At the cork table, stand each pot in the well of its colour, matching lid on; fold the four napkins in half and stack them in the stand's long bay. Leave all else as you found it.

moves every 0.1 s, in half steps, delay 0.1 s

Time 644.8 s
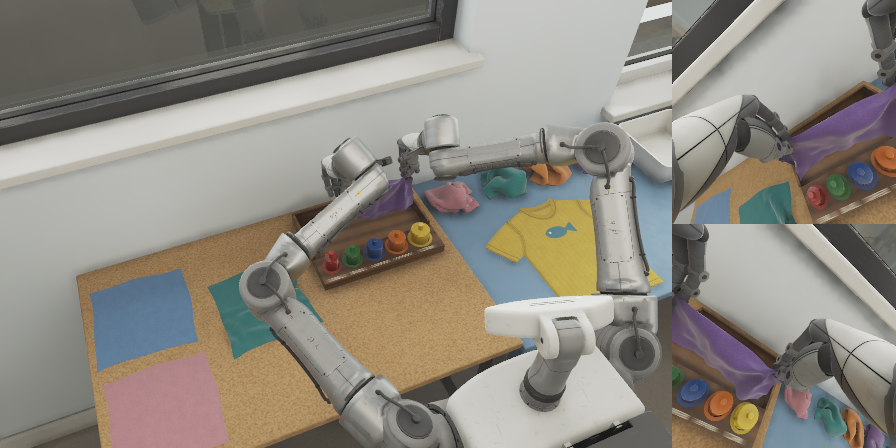C547 R545768553500600500464500593000t518548632i526556636m506553631r489551631e632696486 L502768536500600500537500407000t518452634i523437633m506446636r489444632e464745440

Rt503528485 Lt504466482
Rt503528485 Lt504466482
Rt503528485 Lt504466482
Rt503528485 Lt504466482
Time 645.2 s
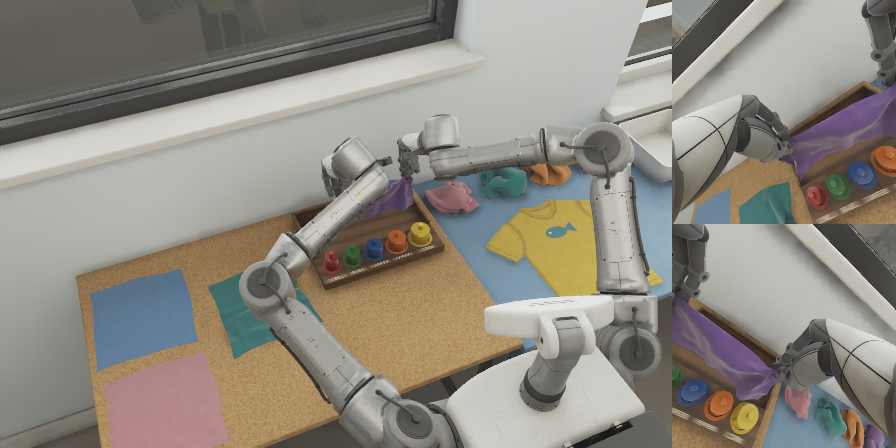C547 R545768552500600500464500593000t518548632i526556636m506553631r489551631e632696486 L502768536500600500537500407000t518452634i523437633m506446636r489444632e464745440

Rt503528485 Lt504466482
Rt503528485 Lt504466482
Rt503528485 Lt504466482
Rt503528485 Lt504466482
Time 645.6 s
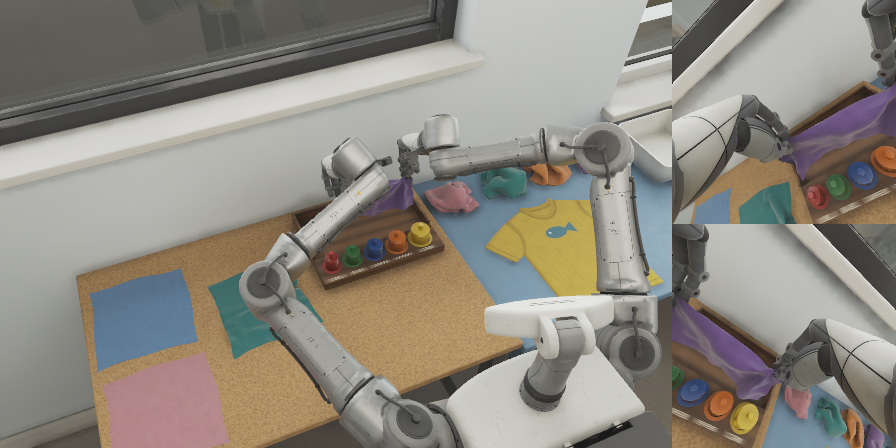C547 R545768553500600500464500593000t518548632i526556636m506553631r489551631e632696486 L502768536500600500537500407000t518452634i523437633m506446636r489444632e464745440

Rt503528485 Lt504466482
Rt503528485 L502500498t504466482
R502502498t503528485 L500502498t504466482
R500508498t503528485 L500508498t504466482
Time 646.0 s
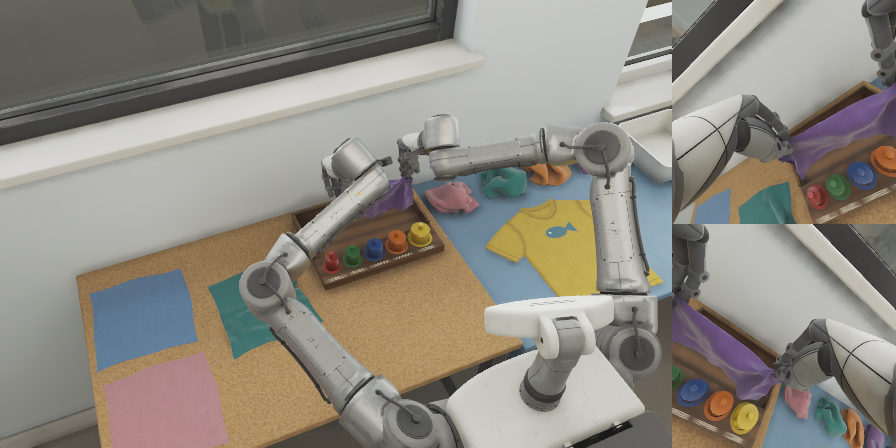C547 R545768553500600501464500593000t518548632i526556636m506553631r489551631e632696486 L502768536500600500537500407000t518452634i523437633m506446636r489444632e464745440

R500512498t503528485 L500514500t504466482
R500518498t503528485 L500518502t504466482
R502524500t503528485 L500524502t504466482
R500526500t503528485 L500528502t504466482
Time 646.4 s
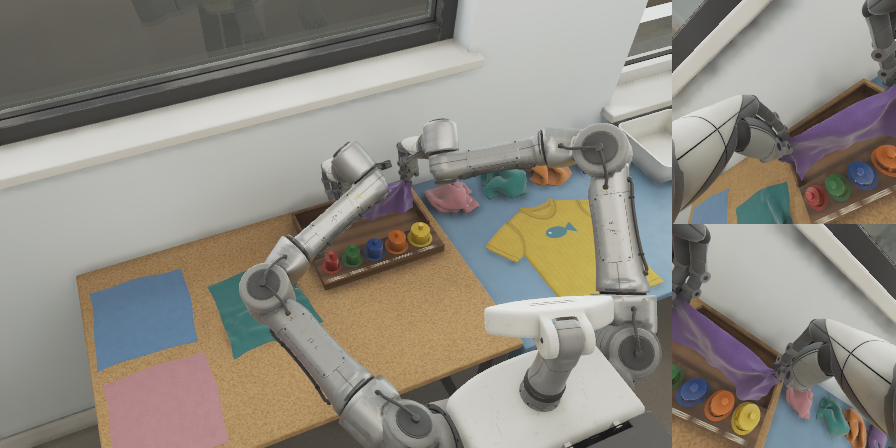C547 R545771553500600500464500593000t518548632i526556636m506553631r489551631e632697487 L501772536500600500537500407000t518452634i523437633m506446636r489444632e464747440

R500526500t503528485 L500530502t504466482
R500528500t503528485 L498530500t504466482
R500528500t503528485 L498532500t504466482
R500528498t503528485e488514510 L500532502t504466482
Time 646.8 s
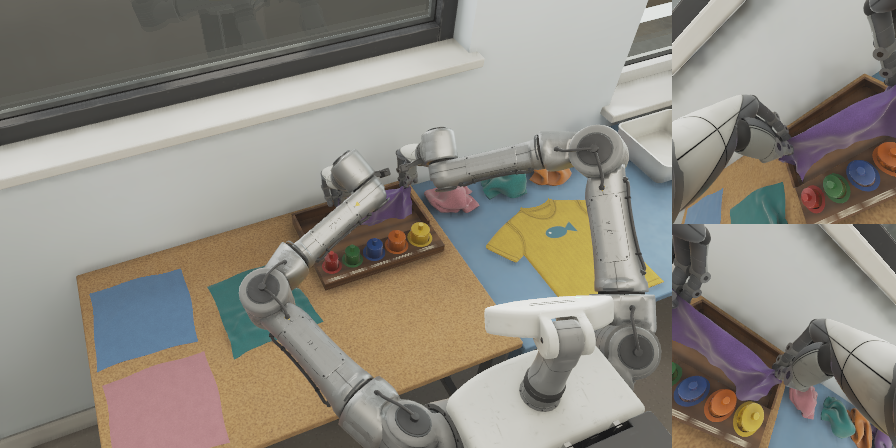C547 R544778553500600500464500593000t518548632i526556636m506553631r489551631e631700489 L501778537500600500537500407000t518452634i523437633m506446636r489444632e463751440

R500528498500498502500t503528485e488514508 L500532502t504466482
R500530498t503528485e490518510 L500530500t504466482
R502530498t503528485 L502530500t504466482
R502528498t503528485 L502530500t504466482
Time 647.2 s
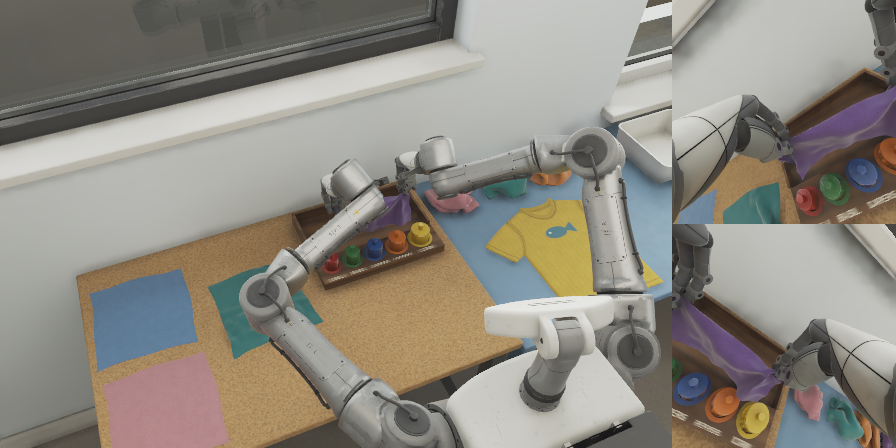C547 R544785553500600500463500593000t518548632i526556636m506553631r489551631e630702490 L501786538500600500537500407000t518452634i523437633m506446636r489444632e463755440

R502526498t503528485 L500530498t504466482
R502524496t503528485 L500526498t504466482
R502520496t503528485 L502522498t504466482
R502514496t503528485 L502516498t504466482
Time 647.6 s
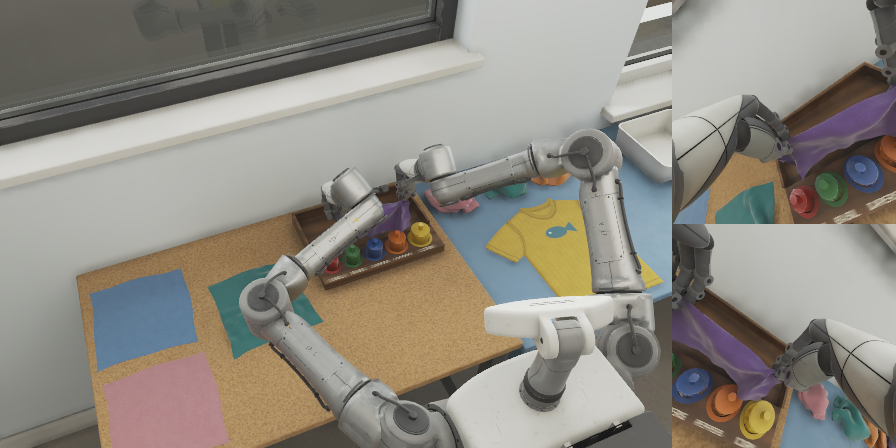C547 R544790553500600500463500593000t518548632i526556636m506553631r489551631e630705492 L501792538500600500537500407000t518452634i523437633m506446636r489444632e463759440

R500508498t503528485 L500508498t504466482
R500504498t503528485 L500504498t504466482
Rt503528485 Lt504466482
Rt503528485 Lt504466482
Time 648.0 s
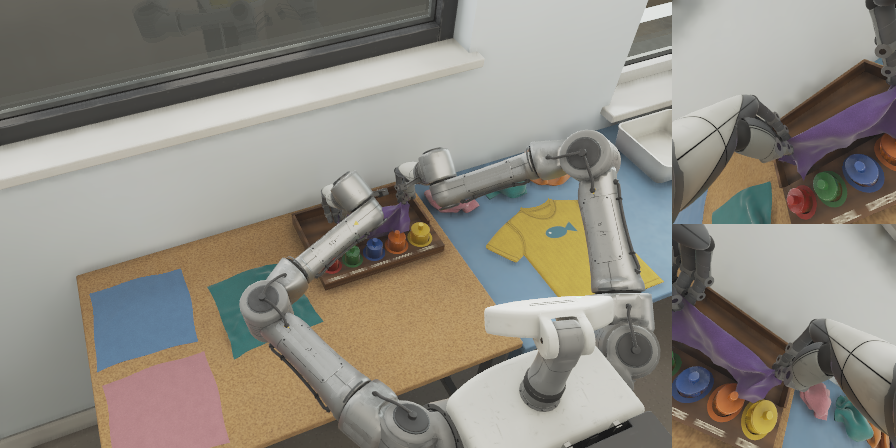C547 R544792553500600500463500593000t518548632i526556636m506553631r489551631e630707493 L501795538500600500537500407000t518452634i523437633m506446636r489444632e462761439

Rt503528485 Lt504466482
Rt503528485 Lt504466482
Rt503528485 Lt504466482
Rt503528485 Lt504466482
Rt503528485 Lt504466482
Rt503528485 Lt504466482
Rt503528485 Lt504466482
Rt503528485 Lt504466482
Rt503528485 Lt504466482
Rt503528485 Lt504466482
Rt503528485 Lt504466482
Rt503528485 Lt504466482
Rt503528485 Lt504466482
Rt503528485 Lt504466482
Rt503528485 Lt504466482
Rt503528485 Lt504466482
Rt503528485 Lt504466482
Rt503528485 Lt504466482
R502500500t503528485 L500500498t504466482
R500504502t503528485 L500502500t504466482
R498506502t503528485 L500506502t504466482
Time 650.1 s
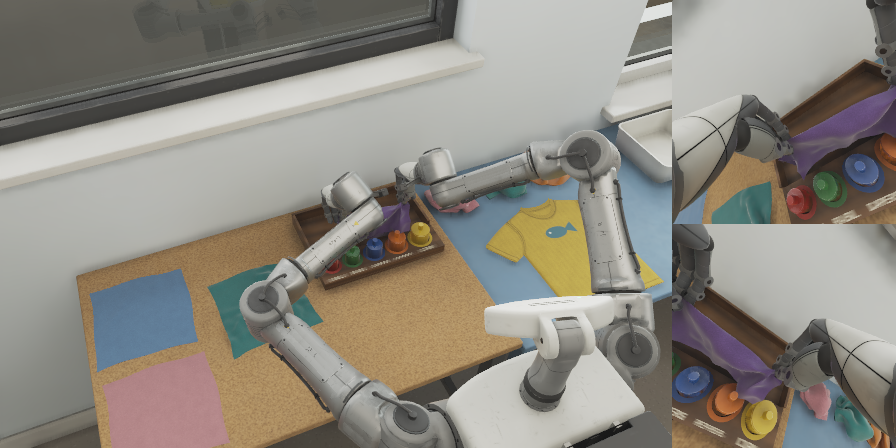C547 R544793553500600500463500593000t518548632i526556636m506553631r489551631e630707493 L501795538500600500537500407000t518452634i523437633m506446636r489444632e462761439

R498508504t503528485 L500508504t504466482e504500502
R498508506t503528485 L498510504t504466482
R498510508t503528485 L496510506t504466482
R498512510t503528485 L496514508t504466482
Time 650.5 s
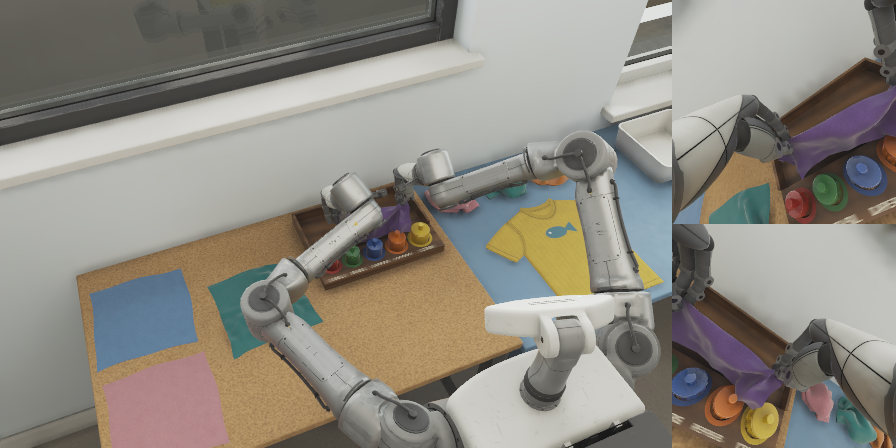C547 R544795555500600500463500593000t518548632i526556636m506553631r489551631e629708494 L500797539500600500537500407000t518452634i523437633m506446636r489444632e463761440

R496512510500500498500t503528485 L496512508t504466482
R496512510t503528485 L496512508t504466482
R496510508t503528485 L496510510t504466482
R496508510t503528485 L498508510t504466482
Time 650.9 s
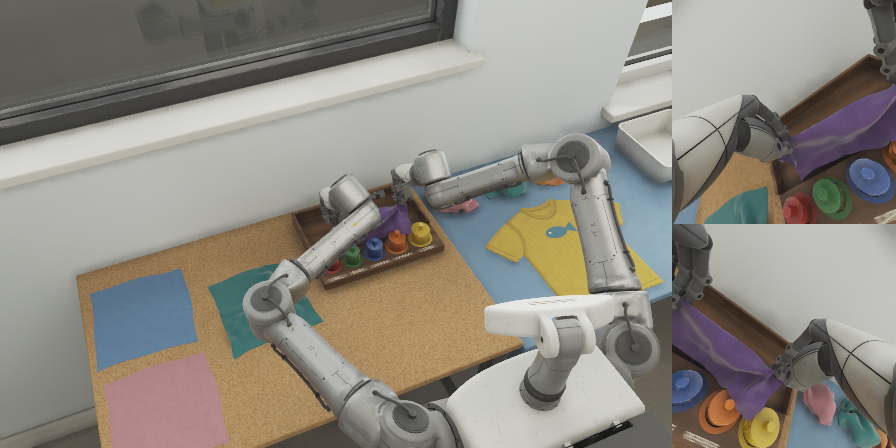C547 R543798557501600500463500593000t518548632i526556636m506553631r489551631e626711495 L499800542500600500537500407000t518452634i523437633m506446636r489444632e464763440

R498508510t503528485 L498506508t504466482
R498508506t503528485 L496506506t504466482
R498504504t503528485 L498504504t504466482
R498500502t503528485 L500502502t504466482
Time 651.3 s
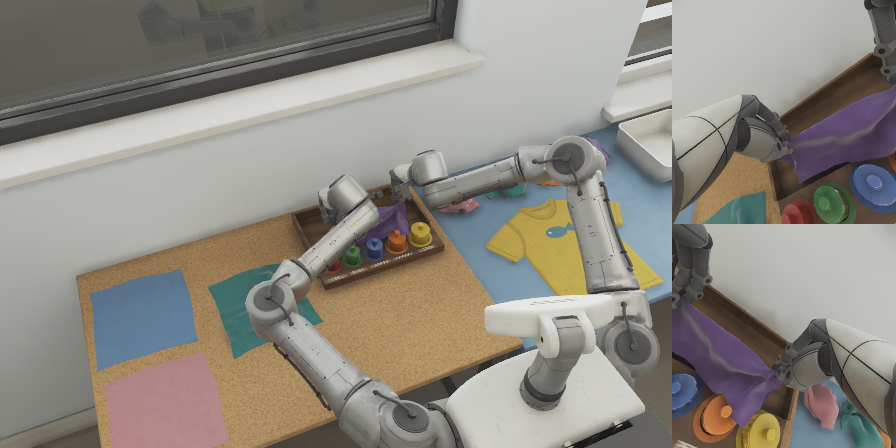C547 R542800560501600500463500593000t518548632i526556636m506553631r489551631e625713496 L498802544500600500537500407000t518452634i523437633m506446636r489444632e465764441

Rt503528485 Lt504466482
Rt503528485 Lt504466482
Rt503528485 Lt504466482
Rt503528485 Lt504466482
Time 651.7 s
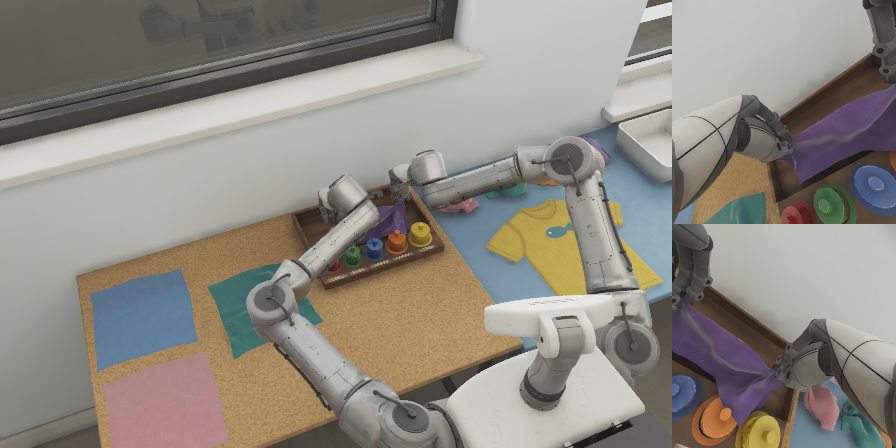C547 R542800560501600500463500593000t518548632i526556636m506553631r489551631e625714497 L498802544500600500537500407000t518452634i523437633m506446636r489444632e465764442

Rt503528485 Lt504466482
Rt503528485 Lt504466482
Rt503528485 Lt504466482
Rt503528485 Lt504466482
Rt503528485 Lt504466482
Rt503528485 Lt504466482
Rt503528485 Lt504466482
Rt503528485 Lt504466482
Rt503528485 L500496498t504466482
R502494496t503528485 L500494496t504466482
R502488496t503528485 L502488496t504466482
R502484494t503528485e494494494 L502484496t504466482
R504480492500502502500t503528485 L502480494t504466482
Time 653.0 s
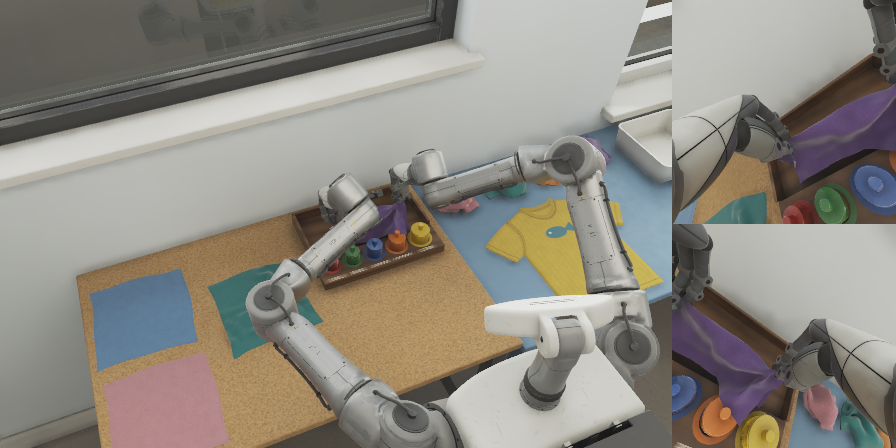C547 R542799560501600500463500593000t518548632i526556636m506553631r489551631e625713496 L498801544500600500537500407000t518452634i523437633m506446636r489444632e465764442

R504476490t503528485 L502478492500500502500t504466482
R504472490t503528485 L504476492t504466482
R506474490t503528485 L504476492t504466482
R508476486t503528485 L504478490t504466482
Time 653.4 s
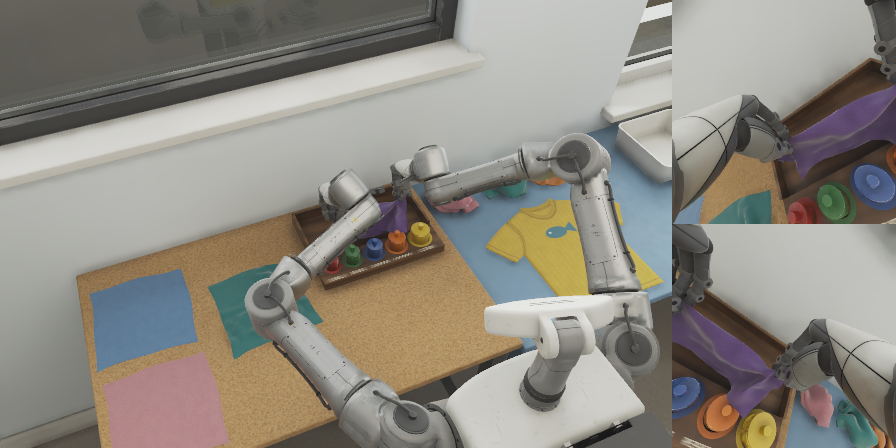C547 R542794558500600500463500593000t518548632i526556636m506553631r489551631e626710495 L499797543499600500537500407000t518452634i523437633m506446636r489444632e465762441

R508478484t503528485 L506480486t504466482
R508480480t503528485 L508480484t504466482
R509482478t503528485 L508482482t504466482
R509486476t503528485 L507486478t504466482
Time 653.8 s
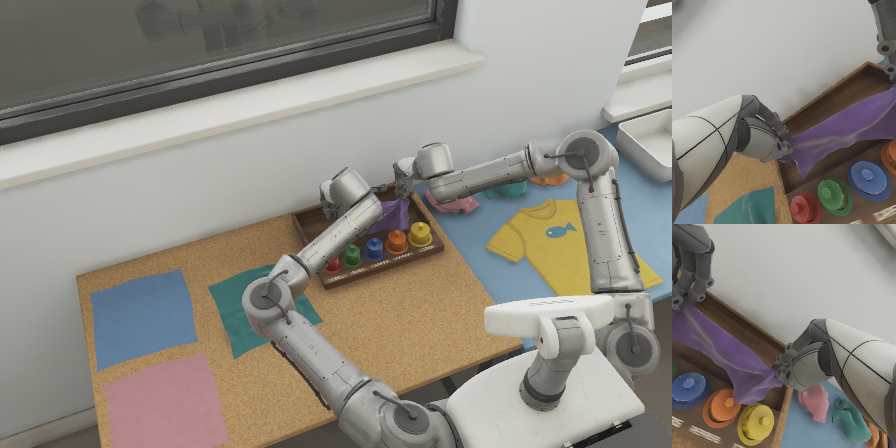C547 R544790555500600500463500593000t518548632i526556636m506553631r489551631e629707493 L500793540499600500537501407000t518452634i523437633m506446636r489444632e464760441

R509488474t503528485e506486492 L509488476t504466482
R509490474t503528485 L509492478t504466482
R511492474t503528485 L509494478t504466482e494494496
R511500478t503528485 L510500482t504466482
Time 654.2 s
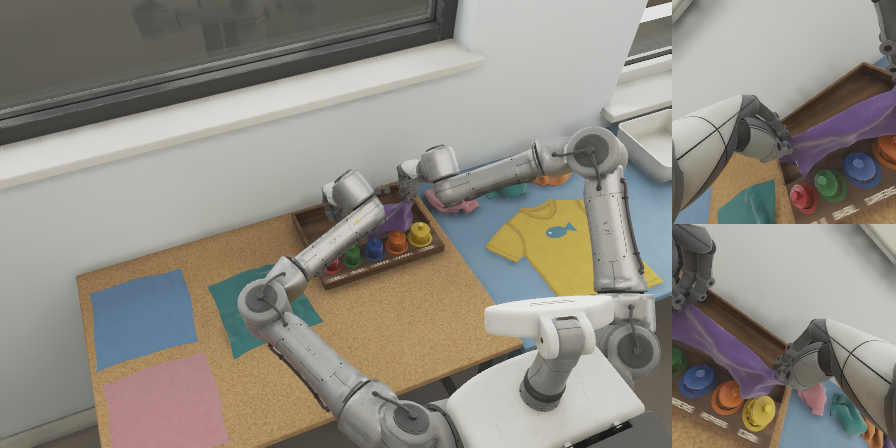C547 R546788549500600500463500593000t518548632i526556636m506553631r489551631e631703491 L501791536499600500537501407000t518452634i523437633m506446636r489444632e462759439

R508506482t503528485 L508504486t504466482
R506512486t503528485 L504510488t504466482
R504514488498500500500t503528485 L502512492t504466482
R504510492t503528485 L504510494t504466482
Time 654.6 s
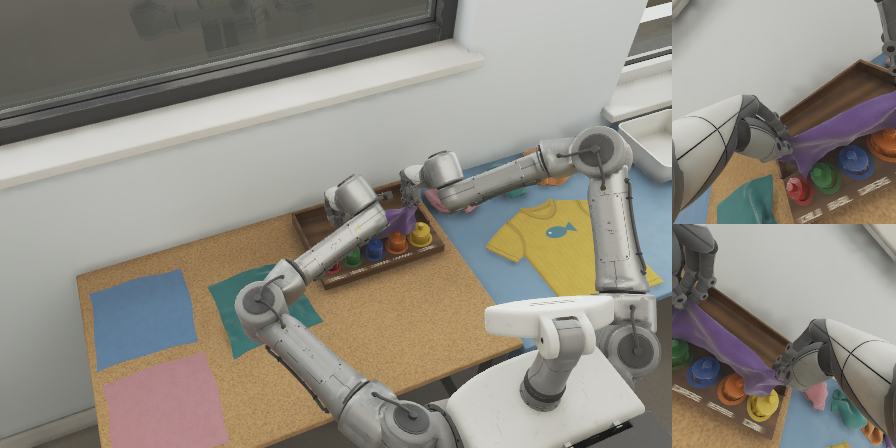C547 R547790546500600500463500593000t518548632i526556636m506553631r489551631e634702491 L502793533499600500537501407000t518452634i523437633m506446636r489444632e460759438

R502504496t503528485 L504506494t504466482
R502502496t503528485 Lt504466482
Rt503528485 Lt504466482
Rt503528485 Lt504466482
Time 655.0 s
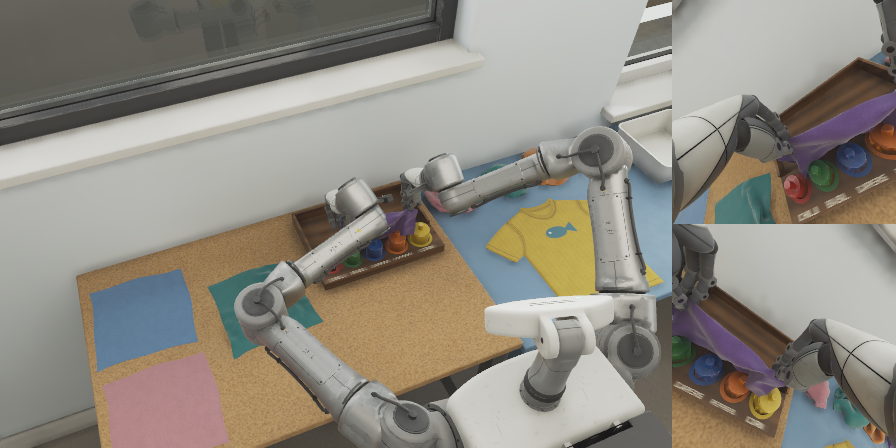C547 R547791545500600499463500593000t518548632i526556636m506553631r489551631e634703491 L503794532499600500537500407000t518452634i523437633m506446636r489444632e460760437

Rt503528485 Lt504466482
Rt503528485 Lt504466482
R502498500t503528485 L500498500t504466482
R500500502t503528485 L500500502t504466482
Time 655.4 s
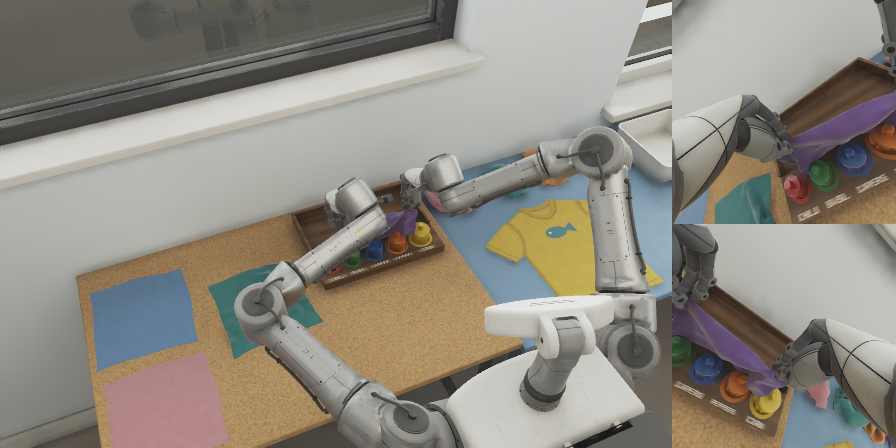C547 R547791545500600499463500593000t518548632i526556636m506553631r489551631e634703491 L503794533499600500537500407000t518452634i523437633m506446636r489444632e460760437

R498502504t503528485 L500502504t504466482
R496504508502500500500t503528485 L498504506t504466482
R496508512t503528485 L496504508t504466482
R494510514t503528485 L494506510t504466482
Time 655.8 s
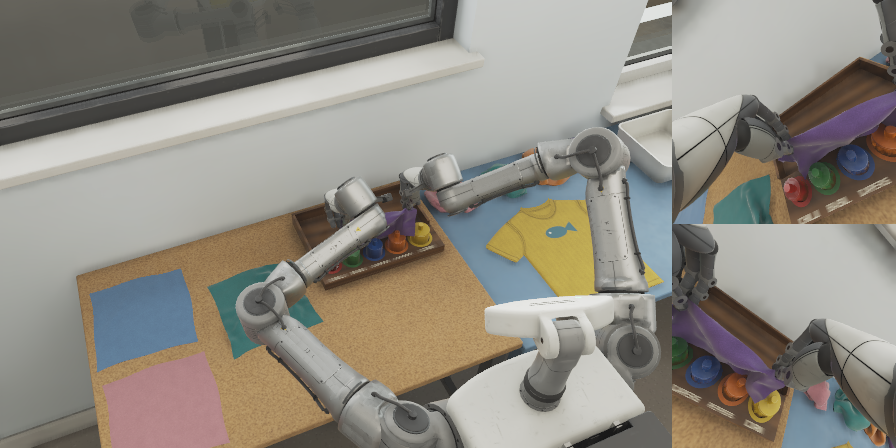C547 R547792547500600500463500593000t518548632i526556636m506553631r489551631e633704492 L502795534499600500537500407000t518452634i523437633m506446636r489444632e461761438

R492510516t503528485 L494508514t504466482
R492508518502498500500t503528485e480514506 L494508514500500498500t504466482
R494508518t503528485 L494506514t504466482
R492508518t503528485 L494506514t504466482
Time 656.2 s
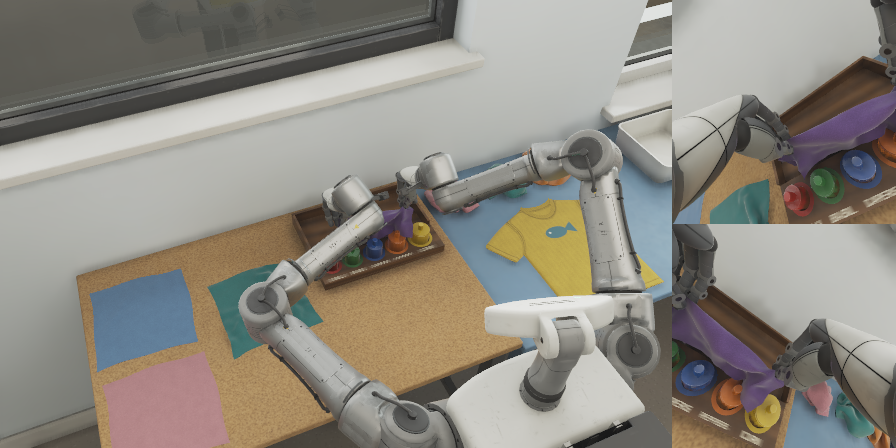C547 R545795552500600500463500593000t518548632i526556636m506553631r489551631e630707493 L501797537500600500537499407000t518452634i523437633m506446636r489444632e462762439

R492508518t503528485 L494506516t504466482
R492508520t503528485 L494506516t504466482
R492508520t503528485 L494506514t504466482
R492508518t503528485 L494508514t504466482
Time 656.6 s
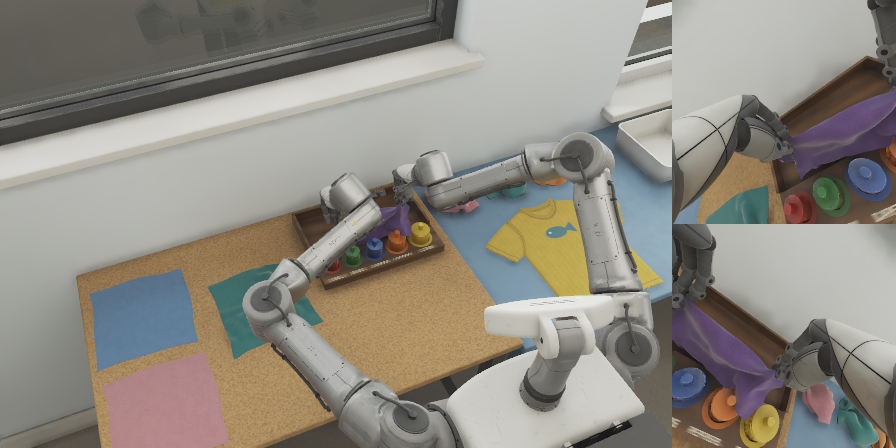C547 R543797556500600500462500593000t518548632i526556636m506553631r489551631e628710495 L500799541501600500537499407000t518452634i523437633m506446636r489444632e464763440

R494508516t503528485 L494510512t504466482
R494508516t503528485 L494508512t504466482
R494508514t503528485 L496506510t504466482
R496506510t503528485 L498506508t504466482
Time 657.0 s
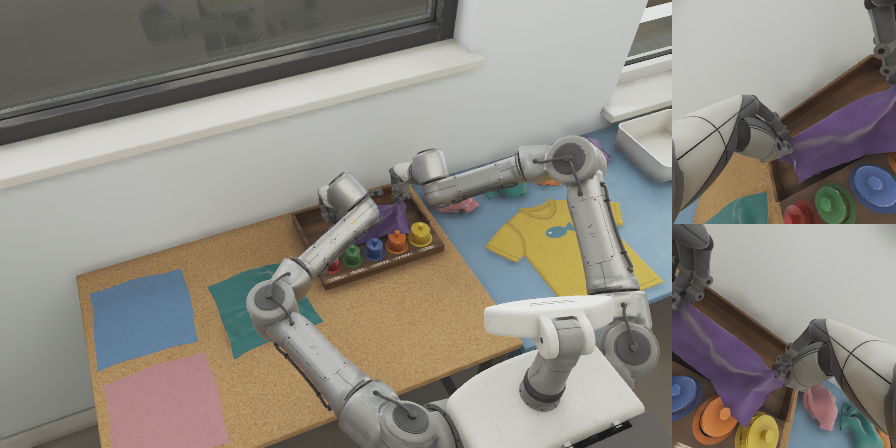C547 R542799560500600500463500593000t518548632i526556636m506553631r489551631e625713496 L498801545501600500537499407000t518452634i523437633m506446636r489444632e465764442

R498504506t503528485 L498504504t504466482
R498502504t503528485 L500502502t504466482
Rt503528485 Lt504466482
Rt503528485 L500498498t504466482
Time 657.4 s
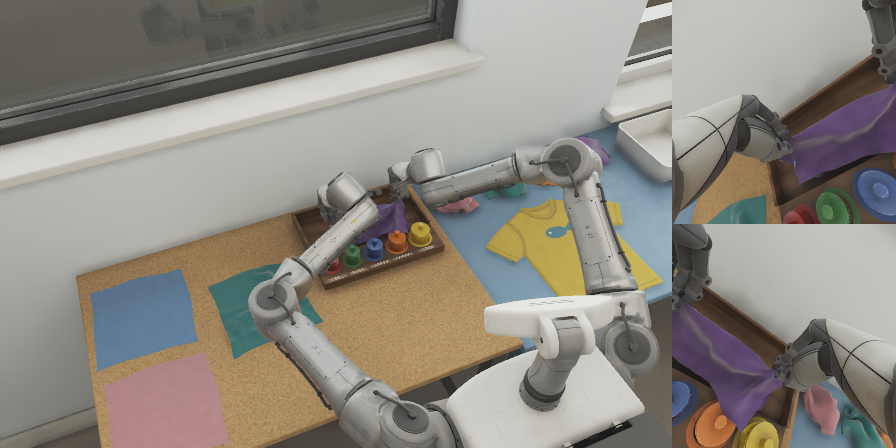C547 R541800562500600501462499593000t518548632i526556636m506553631r489551631e624715497 L498802546500600500537500407000t518452634i523437633m506446636r489444632e466765443

Rt503528485 Lt504466482
Rt503528485 Lt504466482
Rt503528485 Lt504466482
Rt503528485 Lt504466482
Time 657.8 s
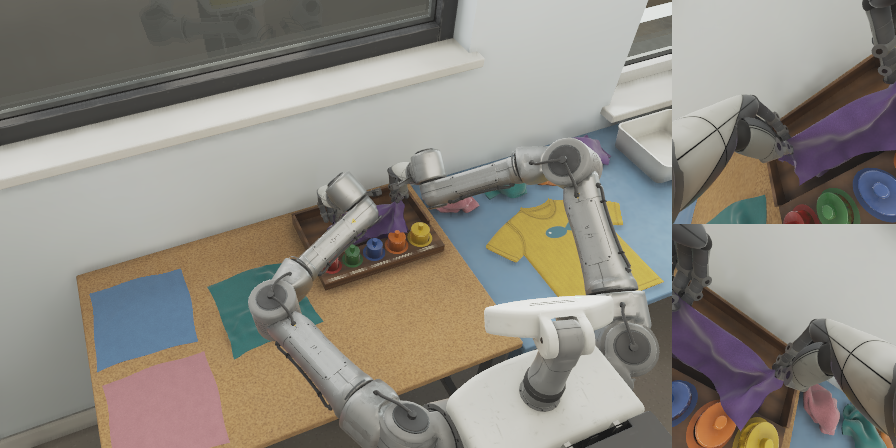C547 R541800562500600501463499593000t518548632i526556636m506553631r489551631e624715497 L498802546500600500537500407000t518451634i523437633m506446636r489444632e466765443

Rt503528485 Lt504466482
Rt503528485 Lt504466482
Rt503528485 Lt504466482
Rt503528485 Lt504466482
Rt503528485 Lt504466482
Rt503528485 Lt504466482
Rt503528485 Lt504466482
Rt503528485 Lt504466482
Rt503528485 Lt504466482
Rt503528485 Lt504466482
Rt503528485 Lt504466482
Rt503528485 Lt504466482
Rt503528485 Lt504466482
Rt503528485 Lt504466482
Rt503528485 Lt504466482
Rt503528485 Lt504466482
Rt503528485 Lt504466482
Rt503528485 Lt504466482
Rt503528485 Lt504466482
Rt503528485 Lt504466482
Rt503528485 Lt504466482
Rt503528485 Lt504466482
Rt503528485 Lt504466482
Rt503528485 Lt504466482
Rt503528485 Lt504466482
Rt503528485 Lt504466482
Rt503528485 Lt504466482
Rt503528485 Lt504466482
Rt503528485 Lt504466482
Rt503528485 Lt504466482
Rt503528485 Lt504466482
Rt503528485 Lt504466482
Rt503528485 Lt504466482
Rt503528485 Lt504466482
Rt503528485 Lt504466482
Rt503528485 Lt504466482
Rt503528485 Lt504466482
Rt503528485 Lt504466482
Rt503528485 Lt504466482
Rt503528485 Lt504466482
Rt503528485 Lt504466482
Rt503528485 Lt504466482
Rt503528485 Lt504466482
Rt503528485 Lt504466482
Rt503528485 Lt504466482
Rt503528485 Lt504466482
Rt503528485 Lt504466482
Rt503528485 Lt504466482
Rt503528485 Lt504466482
Rt503528485 Lt504466482
Rt503528485 Lt504466482
Rt503528485 Lt504466482
Rt503528485 Lt504466482
Rt503528485 Lt504466482
Rt503528485 Lt504466482
Rt503528485 Lt504466482
Rt503528485 Lt504466482
Rt503528485 Lt504466482
Rt503528485 Lt504466482
Rt503528485 Lt504466482
Rt503528485 Lt504466482
Rt503528485 Lt504466482
Rt503528485 Lt504466482
Rt503528485 Lt504466482
Rt503528485 Lt504466482
Rt503528485 Lt504466482
Rt503528485 Lt504466482
Rt503528485 Lt504466482
Rt503528485 Lt504466482
Rt503528485 Lt504466482
Rt503528485 Lt504466482
Rt503528485 Lt504466482
Rt503528485 Lt504466482
Rt503528485 Lt504466482
Rt503528485 Lt504466482
Rt503528485 Lt504466482
Rt503528485 Lt504466482
Rt503528485 Lt504466482
Rt503528485 Lt504466482
Rt503528485 Lt504466482
Rt503528485 Lt504466482
Rt503528485 Lt504466482
Rt503528485 Lt504466482
Rt503528485 Lt504466482
Rt503528485 Lt504466482
Rt503528485 Lt504466482
Rt503528485 Lt504466482
Rt503528485 Lt504466482
Rt503528485 Lt504466482
Rt503528485 Lt504466482
Rt503528485 Lt504466482
Rt503528485 Lt504466482
Rt503528485 Lt504466482
Rt503528485 Lt504466482
Rt503528485 Lt504466482
Rt503528485 Lt504466482
Rt503528485 Lt504466482
Rt503528485 Lt504466482
R500500502t503528485 L500500500t504466482
R498502504t503528485e484508502 L500504502t504466482
R496506508t503528485 L498506504t504466482
R496506512500502500500t503528485 L498508506t504466482
R494510514t503528485 L496510508t504466482
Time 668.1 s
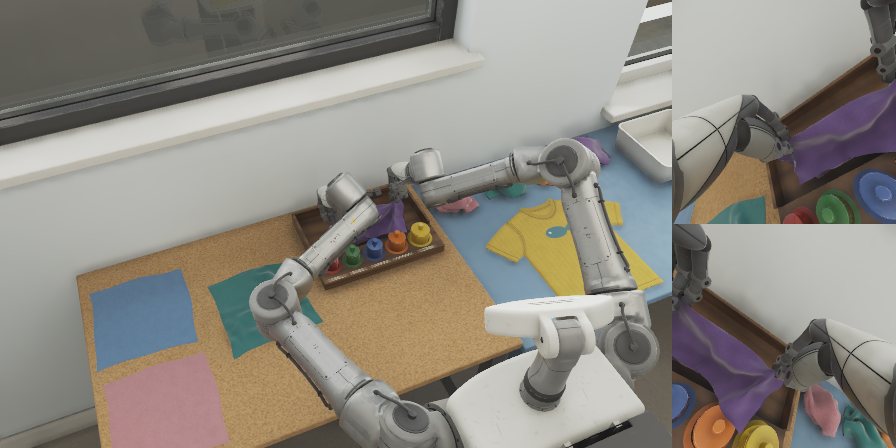C547 R540801563500600501463499593000t518548632i526556636m506553631r489551631e622715497 L497803547500600500537500407000t518451634i523437633m506446636r489444632e467765443

R494512516t503528485 L496512510t504466482
R494512516t503528485 L496514510502500502500t504466482
R492512516t503528485 L496514510t504466482
R492516516t503528485 L496514510t504466482
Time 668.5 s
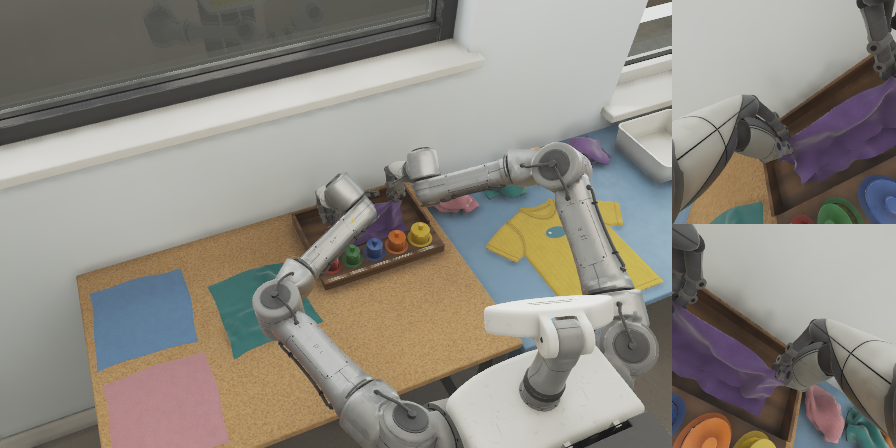C547 R539804567500600500463500593000t518548632i526556636m506553631r489551631e619719498 L496806549500600500537500407000t518451634i523437633m506446636r489444632e468767444

R494516516t503528485 L496514510t504466482
R494516516t503528485 L496516510t504466482
R494518514t503528485 L496516508t504466482e512506510
R494518514t503528485 L496516508t504466482e512504510
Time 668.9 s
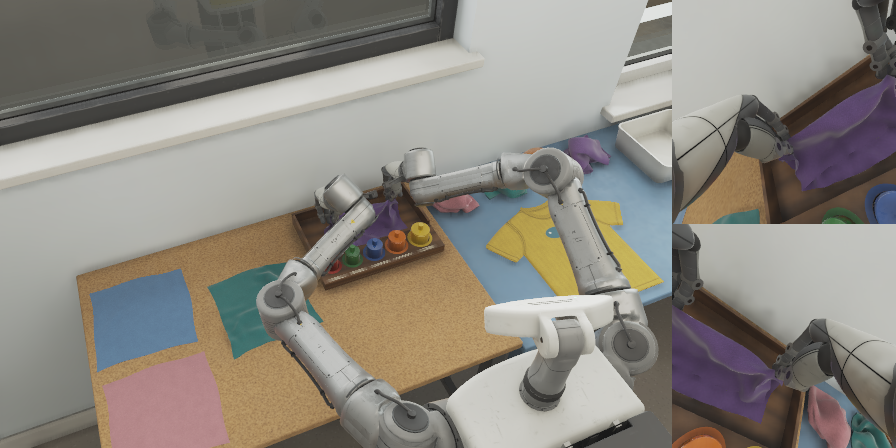C547 R537808571500600500463500593000t518548632i526556636m506553631r489551631e616724500 L495810552500600500537500407000t518451634i523437633m506446636r489444632e470768445

R494518514t503528485 L496514508t504466482
R494518512t503528485 L496516508t504466482
R496518510t503528485 L496516508t504466482
R498522510t503528485e478528503 L496516508t504466482
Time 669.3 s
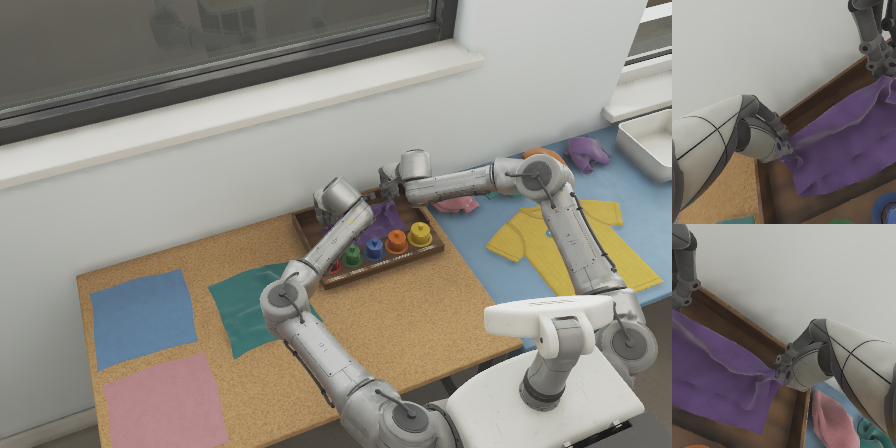C547 R535812575500600500463500593000t518548632i526556636m506553631r489551631e613729500 L494814554500600500537500407000t518451634i523437633m506446636r489444632e472769446

R496520510t503528485 L498516506t504466482
R494518508t503528485 L498516504t504466482
R498518508t503528485 L498514504t504466482
R498516506t503528485 L498512504t504466482
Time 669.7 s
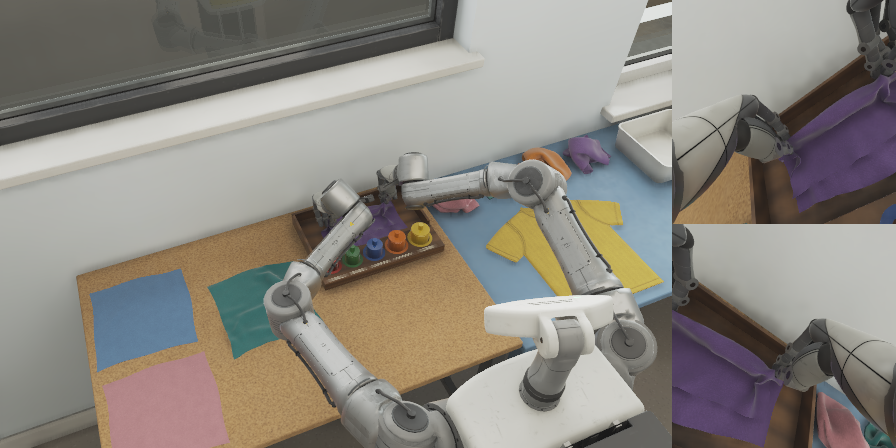C547 R534817578500600500463500593000t518548632i526556636m506553631r489551631e610734501 L493818556500600500537500407000t518451634i523437633m506446636r489444632e473771447

R498510502t503528485 L498508504t504466482
R500506500t503528485 L500504500t504466482
R502502500t503528485 L502500498t504466482
Rt503528485 Lt504466482
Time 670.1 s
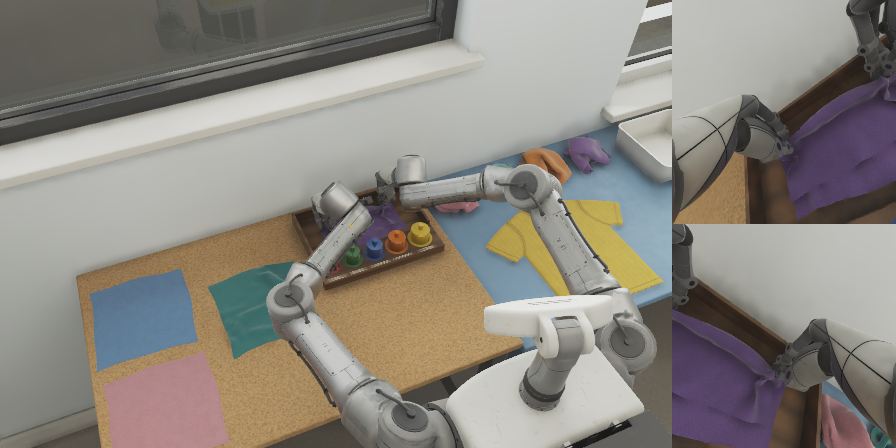C547 R534820579500600500463500593000t518548632i526556636m506553631r489551631e609737501 L493820557500600500537500407000t518451634i523437633m506446636r489444632e474773448

Rt503528485 Lt504466482
Rt503528485 Lt504466482
Rt503528485 Lt504466482
Rt503528485 Lt504466482
Rt503528485 Lt504466482
Rt503528485 Lt504466482
Rt503528485 Lt504466482
Rt503528485 Lt504466482
Rt503528485 Lt504466482
R502498496498500500500t503528485 Lt504466482
Rt503528485 Lt504466482
Rt503528485 Lt504466482
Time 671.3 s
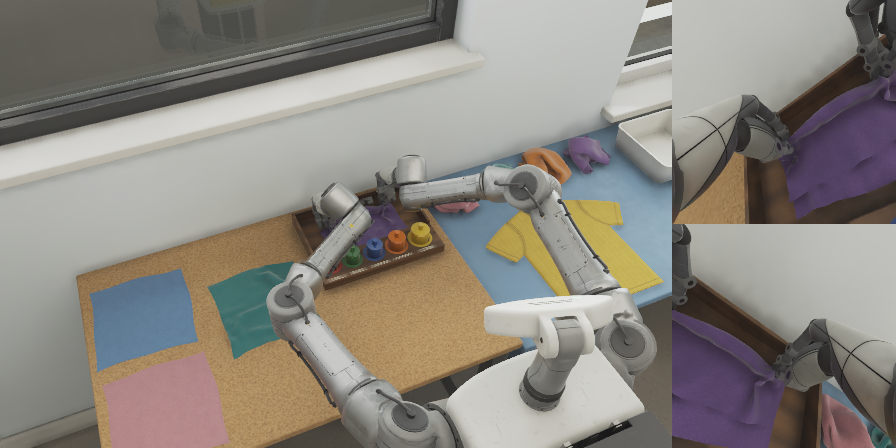C547 R534820579500600500463500593000t518548632i526556636m506553631r489551631e609737501 L493820557500600501537501407000t518451634i523437633m506446636r489444632e474773448

Rt503528485 Lt504466482
Rt503528485 Lt504466482
Rt503528485 Lt504466482
Rt503528485 Lt504466482
Rt503528485 Lt504466482
Rt503528485 Lt504466482
Rt503528485 Lt504466482
Rt503528485 Lt504466482
Rt503528485 Lt504466482
Rt503528485 Lt504466482
Rt503528485 Lt504466482
Rt503528485 Lt504466482
Rt503528485 Lt504466482
Rt503528485 Lt504466482
Rt503528485 Lt504466482
Rt503528485 Lt504466482
Rt503528485 Lt504466482
Rt503528485 Lt504466482
Rt503528485 Lt504466482
Rt503528485 Lt504466482
Rt503528485 Lt504466482
Rt503528485 Lt504466482
Rt503528485 Lt504466482
Rt503528485 Lt504466482
Rt503528485 Lt504466482
Rt503528485 Lt504466482
Rt503528485 Lt504466482
Rt503528485 Lt504466482
Rt503528485 Lt504466482
Rt503528485 Lt504466482
Rt503528485 Lt504466482
Rt503528485 Lt504466482
Rt503528485 Lt504466482
Rt503528485 Lt504466482
Rt503528485 Lt504466482
Rt503528485 Lt504466482
Rt503528485 Lt504466482
Rt503528485 Lt504466482
Rt503528485 Lt504466482
Rt503528485 Lt504466482
Rt503528485 Lt504466482
Rt503528485 Lt504466482
Rt503528485 Lt504466482
Rt503528485 Lt504466482
Rt503528485 Lt504466482
Rt503528485 Lt504466482
Rt503528485 Lt504466482
Rt503528485 Lt504466482
Rt503528485 Lt504466482
Rt503528485 Lt504466482
Rt503528485 Lt504466482
Rt503528485 Lt504466482
Rt503528485 Lt504466482
Rt503528485 Lt504466482
Rt503528485 Lt504466482
Rt503528485 Lt504466482
Rt503528485 Lt504466482
Rt503528485 Lt504466482
Rt503528485 Lt504466482
Rt503528485 Lt504466482
Rt503528485 Lt504466482
Rt503528485 Lt504466482
Rt503528485 Lt504466482
Rt503528485 Lt504466482
Rt503528485 Lt504466482
Rt503528485 Lt504466482
Rt503528485 Lt504466482
Rt503528485 Lt504466482
Rt503528485 Lt504466482
Rt503528485 Lt504466482
Rt503528485 Lt504466482
Rt503528485 Lt504466482
Rt503528485 Lt504466482
Rt503528485 Lt504466482
R502496496t503528485 L502496498t504466482
R502494496t503528485 L502494496t504466482
R504490494t503528485 L502490494t504466482
R504486490t503528485 L502488494t504466482
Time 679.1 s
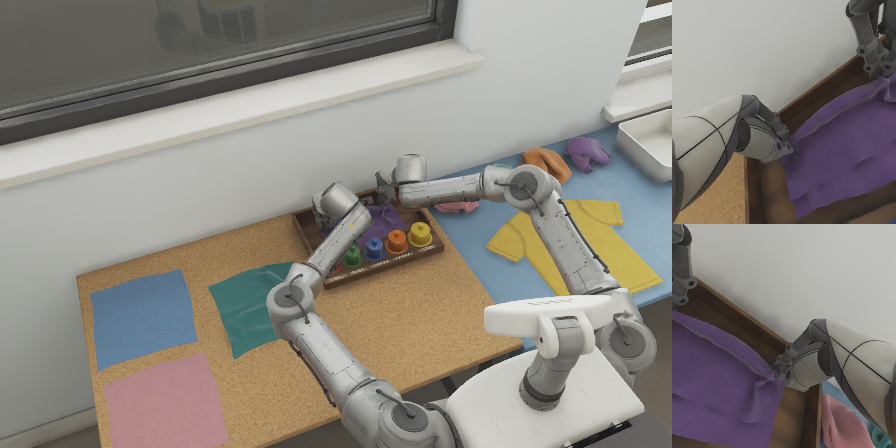C547 R534820579500600499463501593000t518548632i526556636m506553631r489551631e609737501 L493820557500600501537501407000t518451634i523437633m506446636r489444632e474773447

R506482488t503528485 L504484492t504466482
R506478486t503528485 L504480490t504466482
R506476484t503528485 L504478490t504466482
R506474484t503528485 L504476488498500500500t504466482
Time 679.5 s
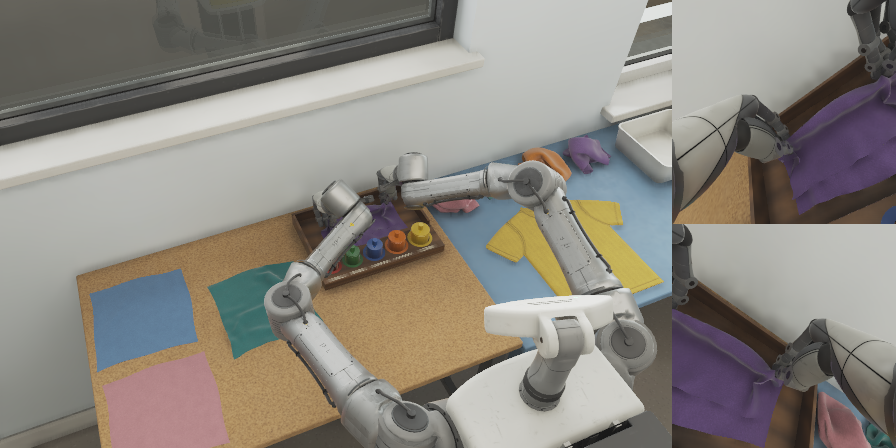C547 R535816577500600500463500593000t518548632i526556636m506553631r489551631e611734501 L494817556500600501537501407000t518451634i523437633m506446636r489444632e473772447

R508476484t503528485 L504476488t504466482
R508476484t503528485e504484496 L506478488t504466482
R508476484t503528485e504482494 L508478488t504466482
R508476482t503528485e506484496 L506478488t504466482
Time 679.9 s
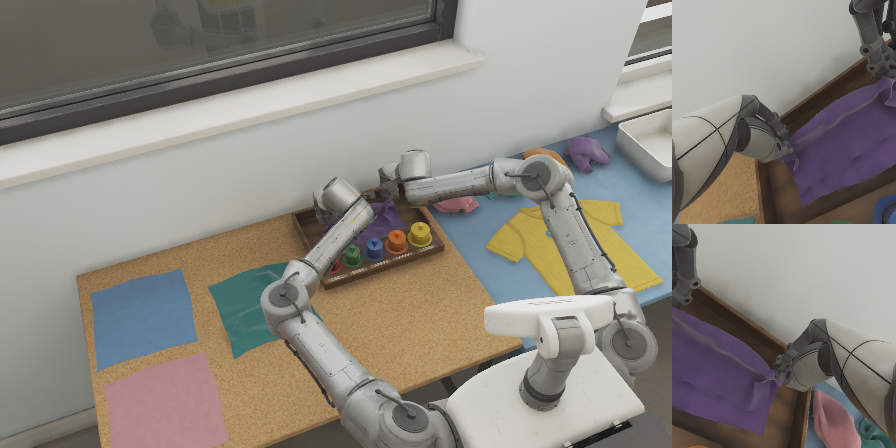C547 R536812574500600500463500593000t518548632i526556636m506553631r489551631e613728500 L494812554500600500537500407000t518451634i523437633m506446636r489444632e472769446

R508476482t503528485e508488498 L506478486t504466482
R510478480t503528485e508488498 L506478486t504466482
R508478480t503528485e508486496 L506478486t504466482
R508478480t503528485e508486496 L506478486t504466482
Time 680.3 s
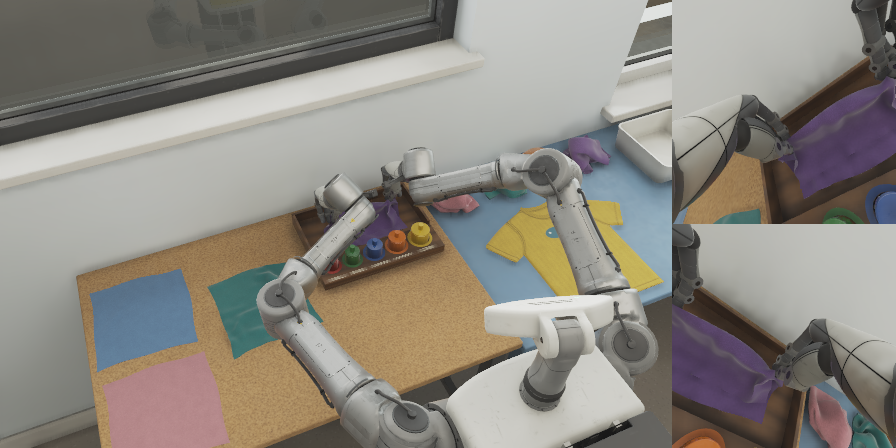C547 R537807571500600500463500593000t518548632i526556636m506553631r489551631e616723499 L495808552500600500537500407000t518451634i523437633m506446636r489444632e470767445

R510480480t503528485e508486496 L506478484t504466482
R510478480t503528485 L506480484t504466482
R510480480t503528485 L508482486t504466482
R508484480t503528485 L508484486t504466482
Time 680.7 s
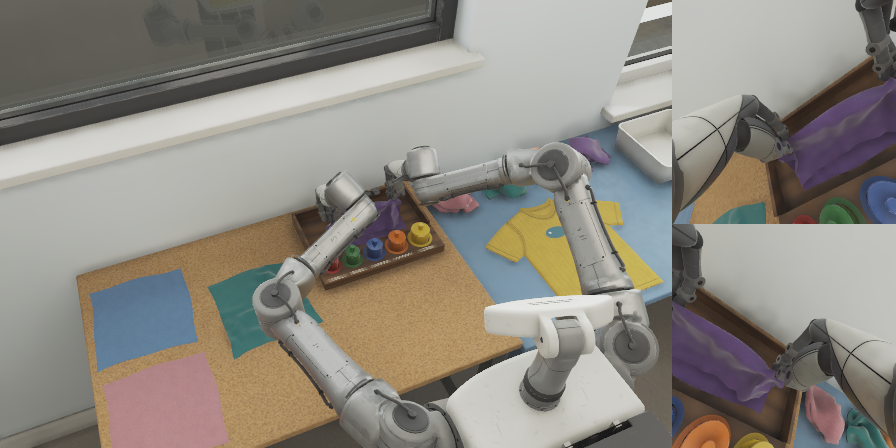C547 R539803567500600500463500593000t518548632i526556636m506553631r489551631e619718498 L496804549500600500537500407000t518451634i523437633m506446636r489444632e468765444

R508490482t503528485 L506490484t504466482
R508496482t503528485 L504496486t504466482
R506500486t503528485 L504500488t504466482
R504500490t503528485 L504500492t504466482
